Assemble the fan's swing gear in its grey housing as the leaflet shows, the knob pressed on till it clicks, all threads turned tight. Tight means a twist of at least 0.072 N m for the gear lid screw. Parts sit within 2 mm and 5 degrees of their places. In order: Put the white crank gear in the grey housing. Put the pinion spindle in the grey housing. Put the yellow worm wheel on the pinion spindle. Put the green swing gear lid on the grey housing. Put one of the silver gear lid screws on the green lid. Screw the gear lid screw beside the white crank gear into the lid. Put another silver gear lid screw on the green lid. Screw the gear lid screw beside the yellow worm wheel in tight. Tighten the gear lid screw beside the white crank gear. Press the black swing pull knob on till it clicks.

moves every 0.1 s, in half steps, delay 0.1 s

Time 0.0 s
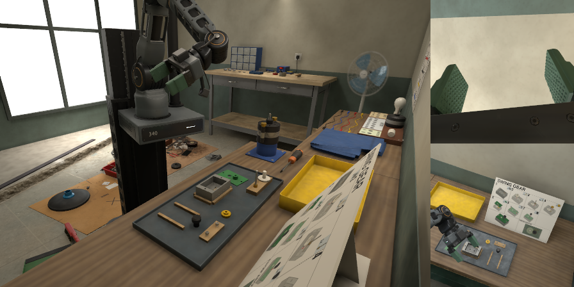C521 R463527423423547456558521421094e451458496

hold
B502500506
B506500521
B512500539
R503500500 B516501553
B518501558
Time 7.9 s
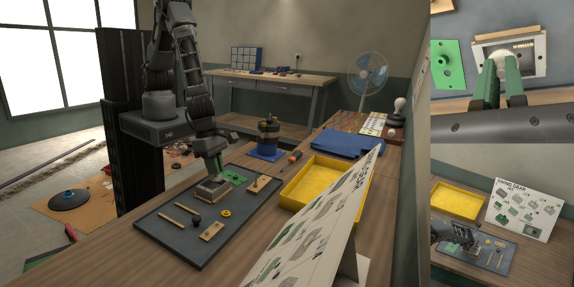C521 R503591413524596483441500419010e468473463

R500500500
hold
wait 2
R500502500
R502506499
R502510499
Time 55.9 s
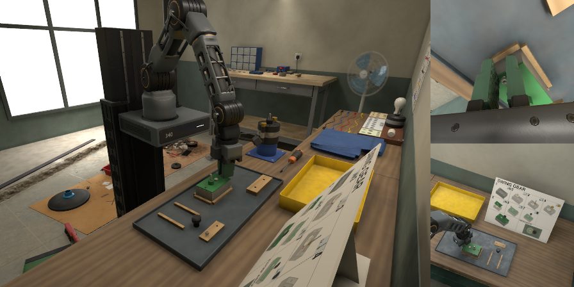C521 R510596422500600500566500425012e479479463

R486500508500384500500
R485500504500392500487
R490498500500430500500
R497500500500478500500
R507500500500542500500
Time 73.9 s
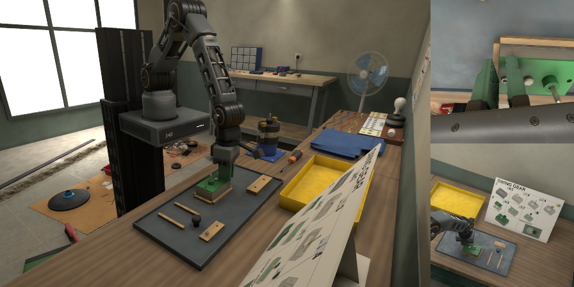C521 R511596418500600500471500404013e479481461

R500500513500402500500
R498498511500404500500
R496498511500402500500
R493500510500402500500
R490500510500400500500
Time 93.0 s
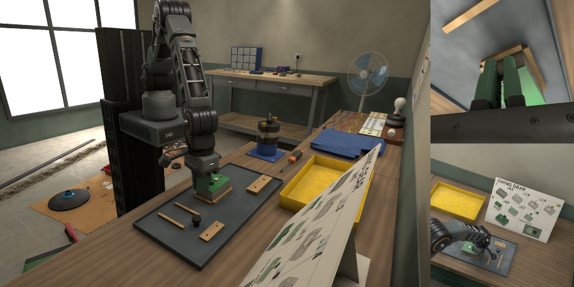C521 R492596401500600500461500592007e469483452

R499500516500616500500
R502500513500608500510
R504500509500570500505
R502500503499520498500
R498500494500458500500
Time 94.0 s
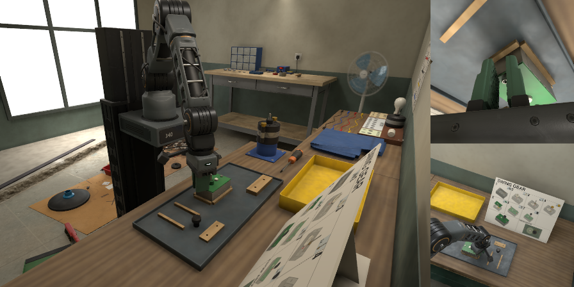C521 R493596401500600500449500586012e469483452

R513500490500382500500
R515500494500382500500
R513500498500382500500
R514500499500384500500
R515500504500384500500
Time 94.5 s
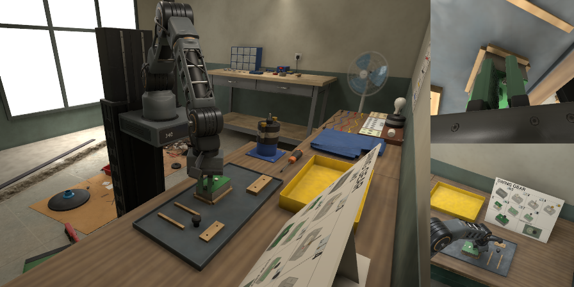C521 R496596399500600500400500492012e471485451

R513500508500390500487
R506500505500430500500
R501500502500472500500
R500500500
hold
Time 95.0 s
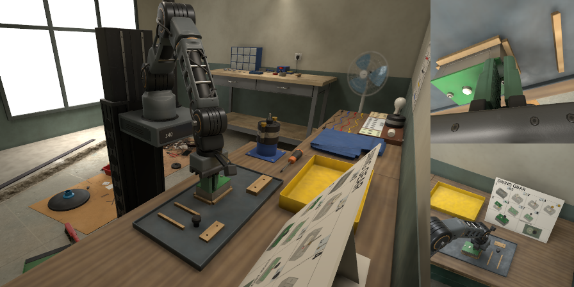C521 R498596400500600500426500433008e472485452

R500500500500500500500
hold
hold
hold
R495500496500550500500
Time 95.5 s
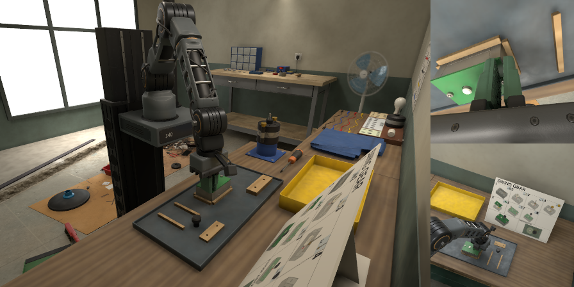C521 R498596400500600501426500433008e472485452

R490500493500598500500
R486500495500614500500
R486500498500616500500
R487500502500616500500
R486500505500616500500
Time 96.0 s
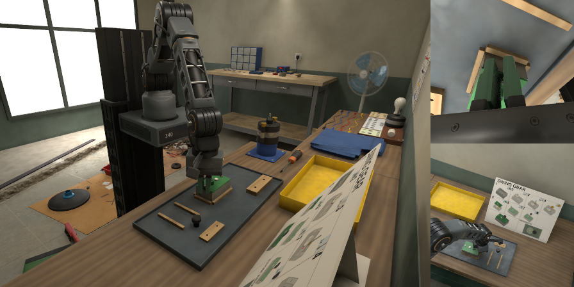C521 R495596399500600500402500517008e470485451

R489500508500618500500
R491500512500618500500
R494500512500616500500
R498500514500614500500
R499500516500616500500
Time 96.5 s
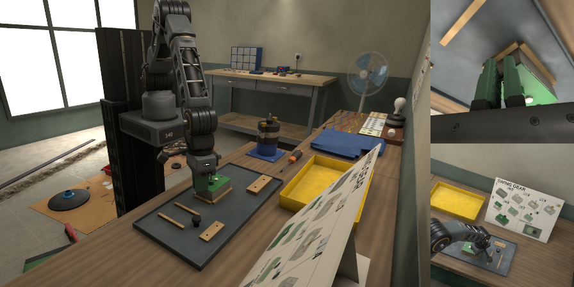C521 R492596402500600500482500598008e469483453

R504500515500610500510
R504500509500570500505
R502500503502518499500
R501500494502458499500
R498498487500408500500
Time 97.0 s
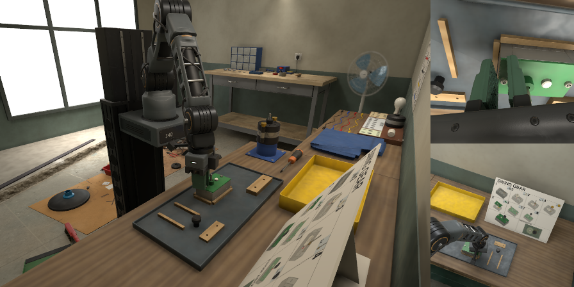C521 R492596404500600500521500598016e469482453

R499498486500386500500
R505500486500382500500
R508502487500384500500
R509500488500384500500
R511500492500384500500
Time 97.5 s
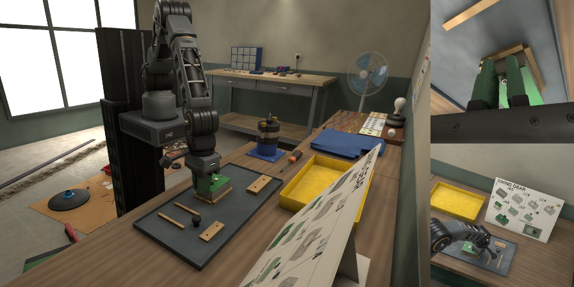C521 R493596400500600500431500572013e469484452

R512500493500382500500
R515500496500382500500
R516500501500382500500
R515500504500384500500
R512500506500390500487
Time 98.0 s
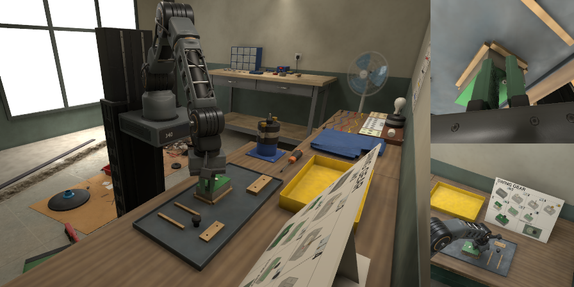C521 R497596399500600500405500470013e471485452

R508500504500430500500
R501500502500480500500
R495500496500542500500
R489500496500592500500
R486500495500614500500
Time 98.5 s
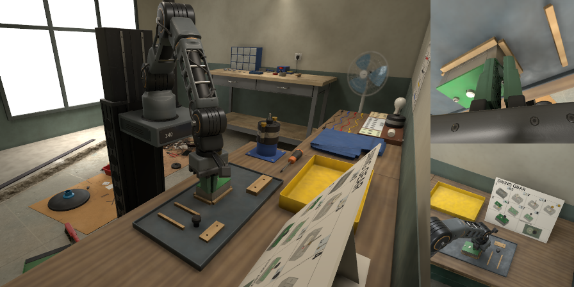C521 R497596399500600500407500463008e471485452

R484500499500618500500
R487500502500616500500
R486500505500616500500
R489500508500616500500
R491500512500616500500
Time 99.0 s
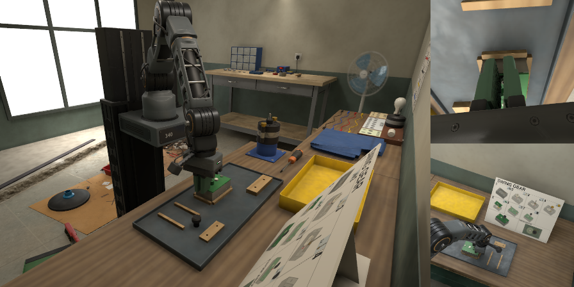C521 R493596400500600500426500567008e469484452

R492500513500616500500
R496500515500618500500
R499500516500618500500
R502500513499608498510
R504500509499570498505
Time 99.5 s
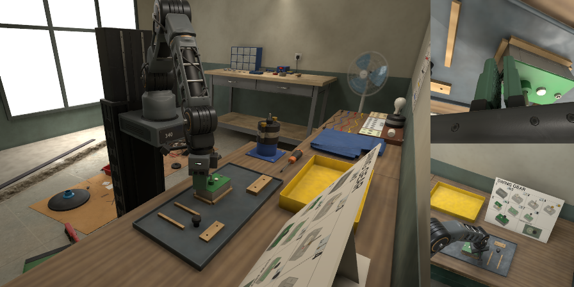C521 R492596403499600500515500599008e469482453

R502500503502520499500
R501500494502456499500
R498500487500408500500
R501498484500388500500
R504498485500384500500
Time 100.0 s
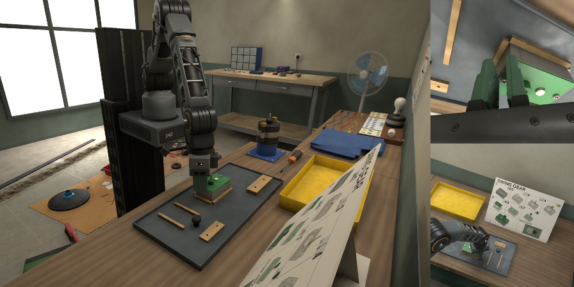C521 R492596402500600500479500598013e469483453

R506500488500382500500
R509500488498382501500
R513500490498384501500
R515500494500384500500
R513500498500384500500
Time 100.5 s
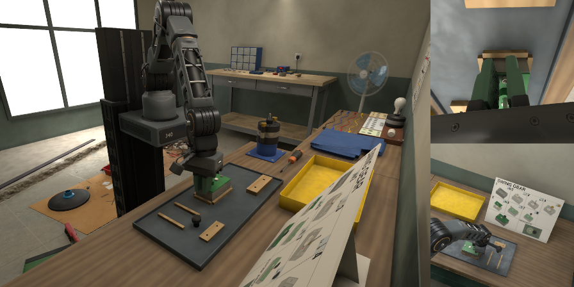C521 R495596399500600500403500525013e470485452

R514500499500384500500
R515500504500382500500
R513500508500390500487
R506500505498430501500
R501500502498472501500
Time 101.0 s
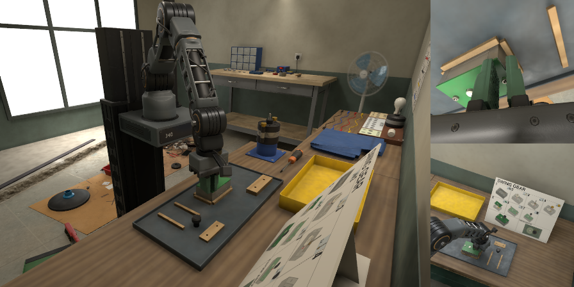C521 R498596400500600500422500437012e472485452

hold
hold
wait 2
R495500496502550499500
R491500494502598499500
R486500495500616500500
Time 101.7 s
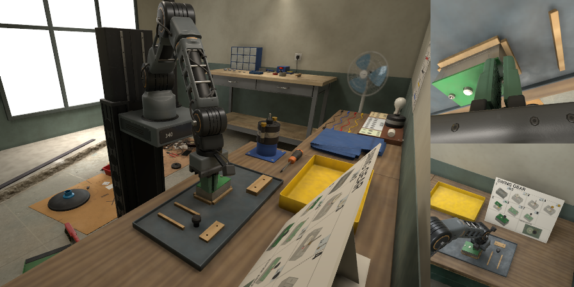C521 R498596400500600500417500444008e472485452

R486500498500616500500
R486500501500616500500
R486500505500618500500
R489500508500618500500
R490500510500616500500
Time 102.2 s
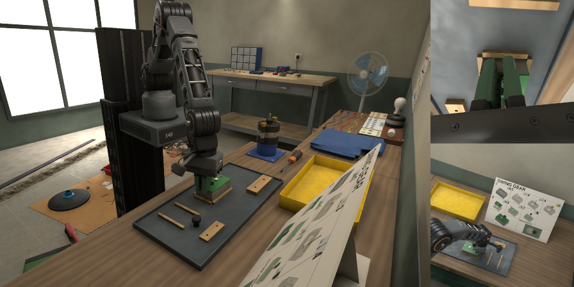C521 R494596400500600500419500558008e469484452

R492500513500616500500
R495500514499614498500
R499500516500618497500
R502500513502610499510
R503500508500570500505
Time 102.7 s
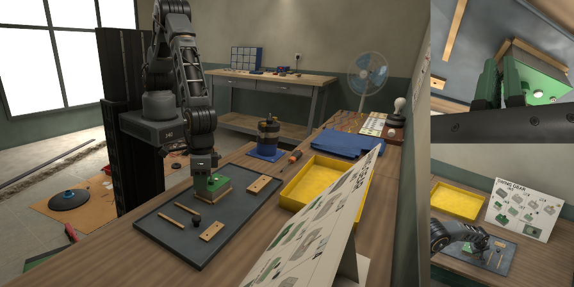C521 R492596403500600500504500600008e469482453

R501500502500518500500
R501500494500458500500
R499500488500408500500
R499500486500386500500
R502500486500384500500
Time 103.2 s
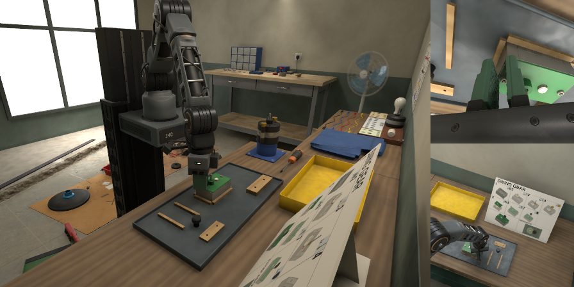C521 R492596402500600500490500599013e469483453

R508500487501384502500
R510500487501382502500
R511500492500382500500
R514500495500384500500
R513500498500384500500
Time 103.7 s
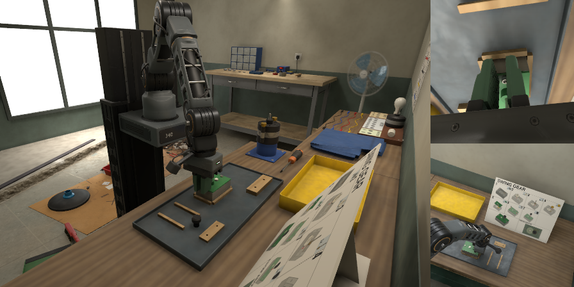C521 R495596399500600500406500535013e470485452

R514500499500384500500
R515500504500384500500
R515500506498390501487
R508500504498430501500
R501500502500480500500
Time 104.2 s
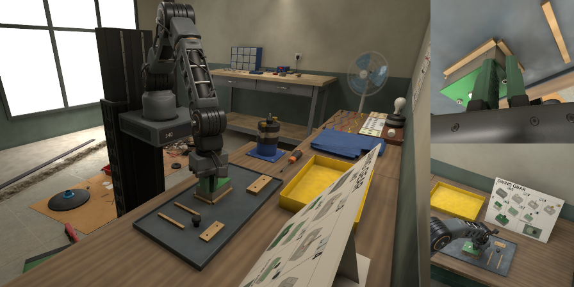C521 R498596400500600500418500443013e472485452

R493500498502544499500
R489500496502594499500
R485500496500614500500
R484500499500616500500
R485500504500616500500
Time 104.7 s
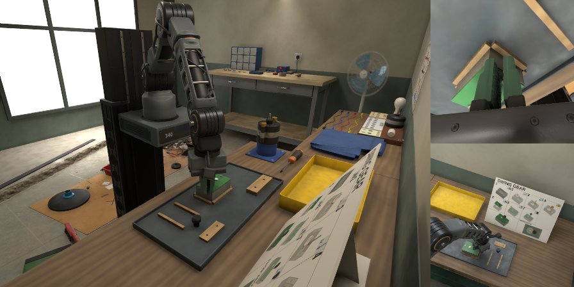C521 R496596399500600500401500485008e471485452

R486500505500616500500
R489500508500618500500
R491500512500618500500
R494500512499616498500
R496500515499616498500
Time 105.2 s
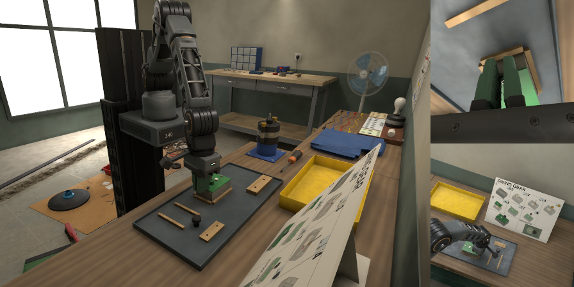C521 R493596401499600500442500582008e469484452

R501500514502616499500
R502500513502608499510
R503500508500570500505
R504500502500520500500
R501500494500456500500
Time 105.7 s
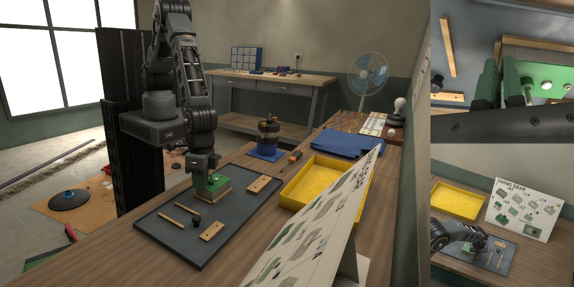C521 R492596404499600500534500594008e469482454

R500500487500406500500
R501500484500388500500
R502500486500384500500
R506500488500382500500
R509500488500384500500
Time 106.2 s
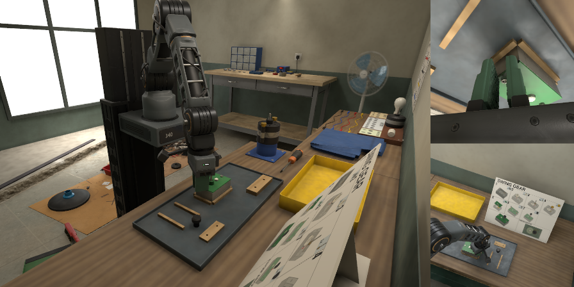C521 R493596401500600500458500591013e469483452

R513500490500384500500
R514498492500384500500
R515500496500382500500
R516500501500382500500
R514500505498384501500
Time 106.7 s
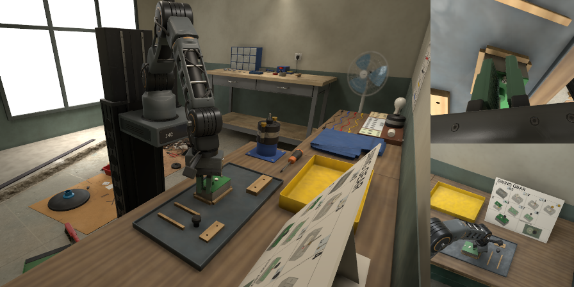C521 R496596399500600500400500503013e470485451

R512500506498392501487
R508500504500430500500
R502500503500472500500
hold
R500500500
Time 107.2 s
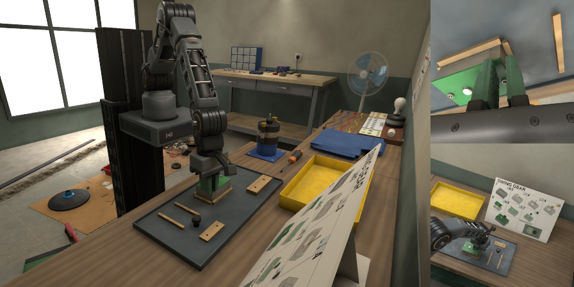C521 R498596400500600500426500433008e472485452

hold
hold
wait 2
R495500496500548500500
R490500493500598500500
R486500495500616500500
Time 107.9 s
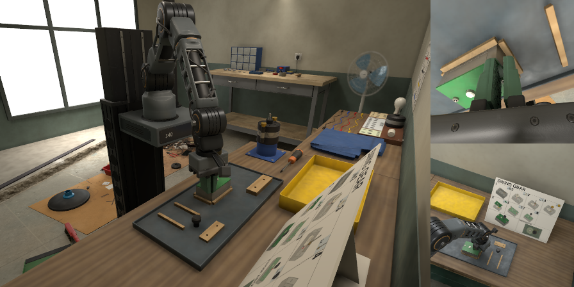C521 R497596399500600500412500453007e472485452

R486500498500616500500
R486500501502616499500
R486500505502616499500
R489500508500616500500
R490500510500616500500
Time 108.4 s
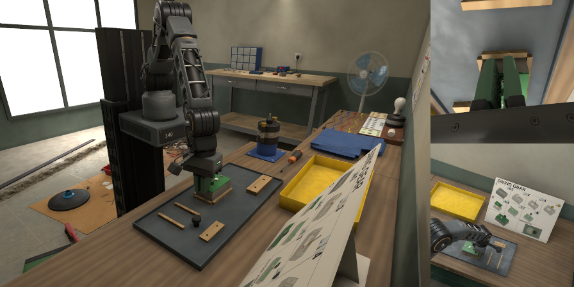C521 R493596400500600500425500566007e469484452

R492500513500618500500
R495500514500616500500
R499500516500616500500
R502500513500608500510
R502500509499570498505
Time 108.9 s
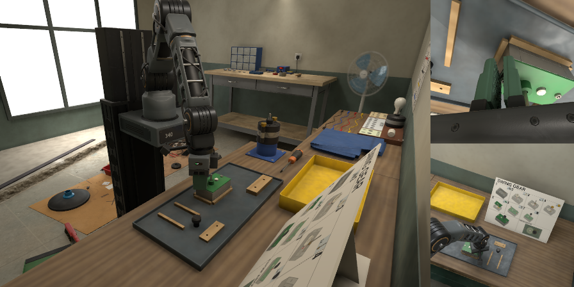C521 R492596403499600500514500599007e469483453

R502500503499520498500
R499500496502458499500
R499498488501408502500
R501498484500386500500
R504500485500382500500
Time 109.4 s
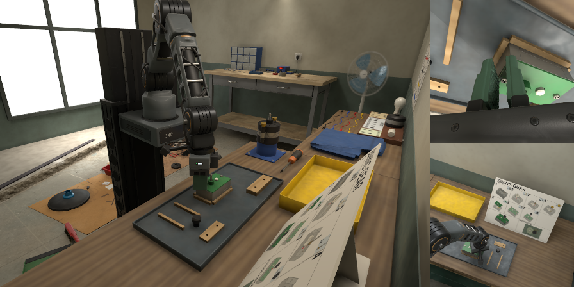C521 R492596402500600500490500599012e469482453

R505502486500384500500
R509500488500384500500
R511500492500384500500
R514500495498384501500
R515500496498382501500
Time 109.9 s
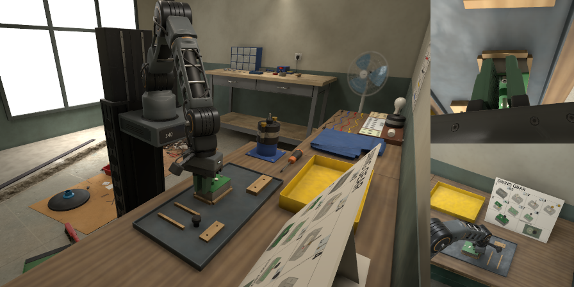C521 R495596399500600500403500525012e470485452

R516500501500382500500
R515500504501384502500
R514500505500390500487
R508500504500430500500
R501500502500480500500
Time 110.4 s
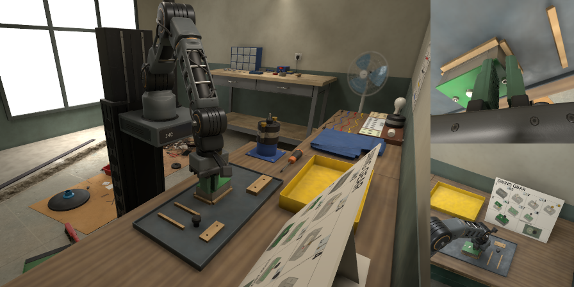C521 R498596400500600500424500435012e472485452

R494500499500542500500
R489500496500592500500
R486500495500614500500
R484500499500618500500
R486500501500616500500
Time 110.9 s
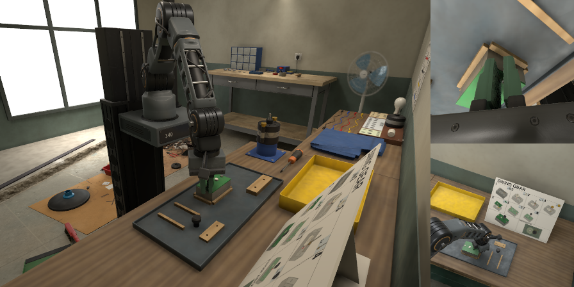C521 R495596399500600500400500507008e470485451

R486500505500616500500
R489500508500618500500
R490500510500616500500
R492500513499616498500
R495500514499616498500
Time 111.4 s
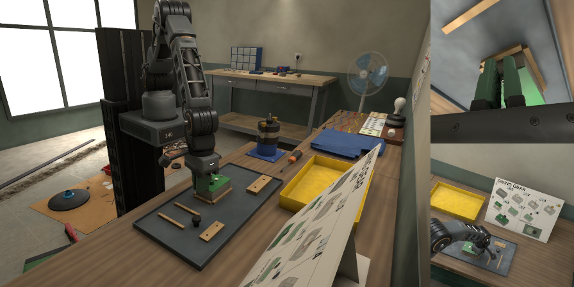C521 R492596401499600500451500587008e469484452

R499500516502616499500
R502500513502608499510
R503500508502570499505
R502500503500520500500
R501500494500458500500
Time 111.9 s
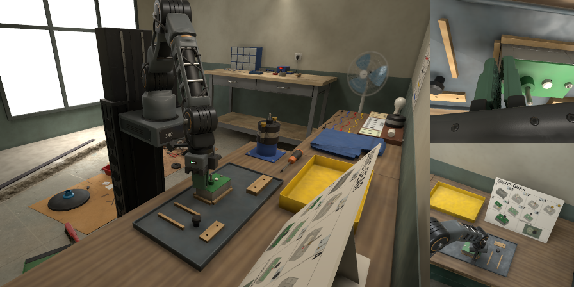C521 R492596404500600500534500594008e469482453

R500498487500408500500
R501498484500388500500
R502500486500384500500
R506502488500384500500
R509500488500384500500
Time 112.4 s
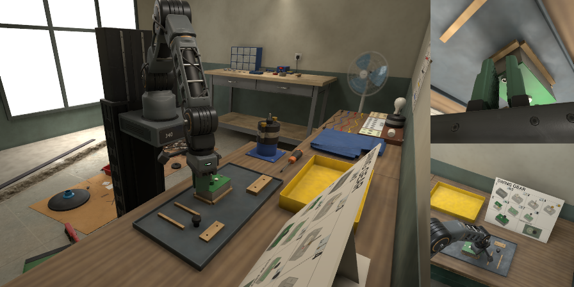C521 R493596401500600500448500585013e469483452

R511500492501384502500
R512500493500382500500
R515500496500382500500
R516500501498384501500
R515500504498382501500
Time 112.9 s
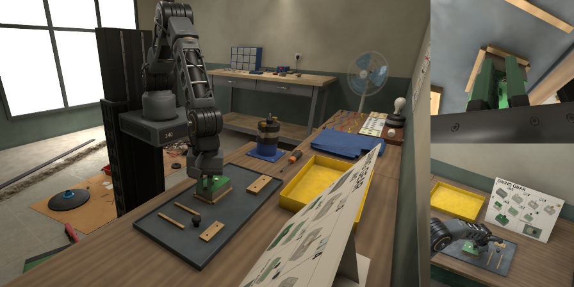C521 R496596399500600500400500492013e470485451

R512500506500392500487
R506500505500430500500
R502500503500472500500
hold
hold
